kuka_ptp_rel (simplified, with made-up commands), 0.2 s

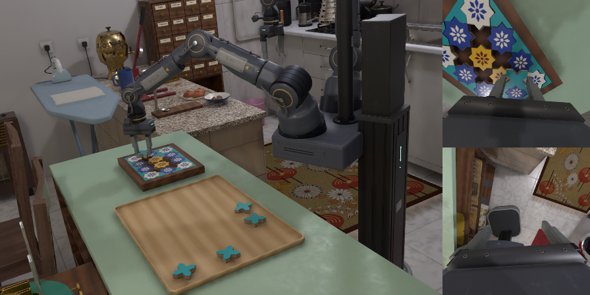R joints -4 9 11 102 -22 76 21, 397 -203 317, 0 0 -100, 0 -100 0, 110. L joints 3 62 -41 57 19 61 82, 593 413 70, 0 0 -100, 92 39 0, 44. Torso joints 531. Base. Camera -731 1443 694, 62 -69 -36, -77 -63 -11

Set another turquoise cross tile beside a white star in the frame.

L: PTP_REL {A1 -0.07, A2 1.67, A3 0.27, A4 -1.87, A5 0.19, A6 0.31, A7 1.20}
L: GRIP(40.0)
